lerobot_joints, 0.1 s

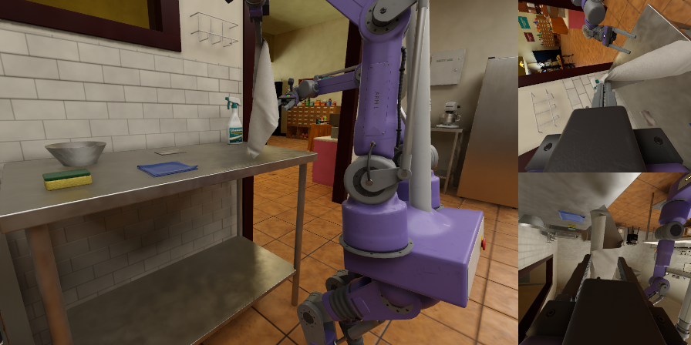R joints 11 24 86 66 115 69, 453 -71 1110, -32 90 -31, -94 -33 0, 50. L joints 18 -6 40 61 67 -173, 407 102 1348, 53 -65 -55, -39 38 -84, 2. Torso joints 236. Camera -283 774 1102, 69 -68 -25, -70 -71 2
{"right_j1.pos": 11.1, "right_j2.pos": 24.3, "right_j3.pos": 85.9, "right_j4.pos": 66.3, "right_j5.pos": 115.2, "right_j6.pos": 69.3, "right_grip.pos": 63, "left_j1.pos": 17.6, "left_j2.pos": -6.5, "left_j3.pos": 40.3, "left_j4.pos": 60.9, "left_j5.pos": 67.1, "left_j6.pos": -172.5, "left_grip.pos": 2, "t1.pos": 236.3}

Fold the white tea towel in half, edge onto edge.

{"right_j1.pos": 11.1, "right_j2.pos": 24.3, "right_j3.pos": 85.9, "right_j4.pos": 66.3, "right_j5.pos": 115.2, "right_j6.pos": 69.3, "right_grip.pos": 63, "left_j1.pos": 17.6, "left_j2.pos": -6.5, "left_j3.pos": 40.3, "left_j4.pos": 60.9, "left_j5.pos": 67.2, "left_j6.pos": -172.6, "left_grip.pos": 0, "t1.pos": 236.3}
